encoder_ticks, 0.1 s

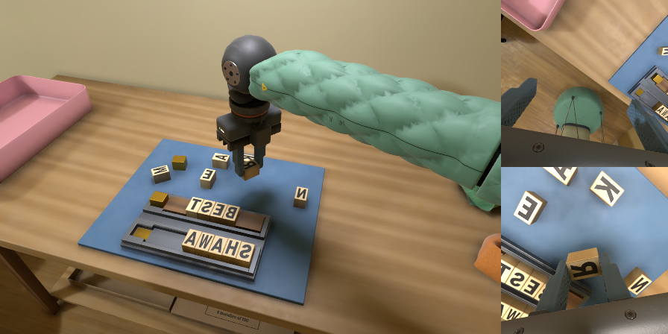R joints 37 46 -52 96 -125 87 13, 749 -326 887, 1 0 -100, 43 -90 0, 35. L joints 72 39 -78 105 -104 94 -115, 753 115 1126, 0 0 -100, 0 -100 0, 110. Torso joints 896. Camera 271 -253 1305, 74 -12 -66, -15 -99 1
2468,2570,1451,3136,626,3042,2196,35,2865,2487,1162,3246,865,3118,736,110,896

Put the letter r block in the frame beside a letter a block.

2466,2569,1416,3194,623,3049,2128,25,2865,2486,1162,3245,865,3118,736,110,896
